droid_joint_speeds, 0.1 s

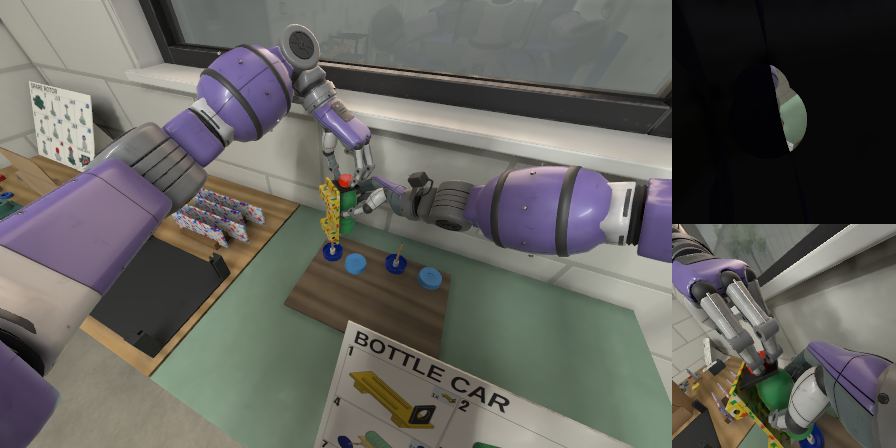R joints 108 25 -118 86 56 4 106, 541 102 210, -22 84 -50, 97 24 -2, 40, tips 15 19 124, 21 74 125, 4 75 125, -12 72 122. L joints 95 26 -55 59 103 -98 -69, 542 106 283, -4 -3 -100, 24 97 -4, 22, tips 15 -29 124, 24 -66 124, 6 -66 124, -10 -43 55. Torso joints 492. Base. Camera 131 20 567, 69 18 -71, 25 -97 0

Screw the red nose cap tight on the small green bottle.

[0.14, -0.13, -0.32, -0.16, -0.04, 0.42, 0.23, 0.73, 0.000, 0.000, 0.000, 0.000, 0.000, 0.000, 0.000, 0.000, 0.000, 0.000, 0.000, 0.000, 0.21, -0.40, -0.09, -0.74, -0.01, -0.53, -0.89, 0.92, 0.000, 0.000, 0.000, 0.000, 0.000, 0.000, 0.000, 0.000, 0.000, 0.000, 0.000, 0.000, 0.000, 0.000, 0.000, 0.00]
